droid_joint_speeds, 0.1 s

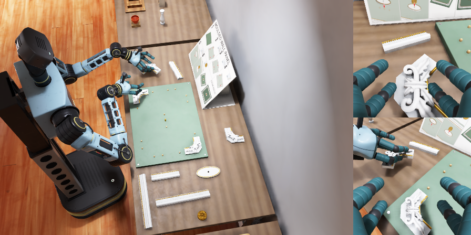R joints 30 24 -63 130 -3 -79 138, 450 28 148, 77 35 -54, 42 -91 0, 73, tips 19 -45 131, 19 45 131, -19 44 131, -19 -44 132. L joints 13 12 -7 101 -147 58 -110, 610 161 80, 73 -39 -55, -47 -88 0, 62, tips 19 39 131, 19 -39 131, -19 -30 132, -19 30 132. Torso joints 685. Base. Camera 134 -984 1486, 26 46 -85, 87 -49 1

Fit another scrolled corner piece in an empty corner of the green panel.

[0.00, 0.00, 0.00, 0.00, 0.00, 0.00, 0.00, 0.35, 0.000, 0.000, 0.000, 0.000, 0.000, 0.000, 0.000, 0.000, 0.000, 0.000, 0.000, 0.000, -0.41, 0.44, 0.30, 0.45, 0.95, 0.28, -0.57, 0.44, 0.000, 0.000, 0.000, 0.000, 0.000, 0.000, 0.000, 0.000, 0.000, 0.000, 0.000, 0.000, -0.001, 0.000, 0.000, 0.00]
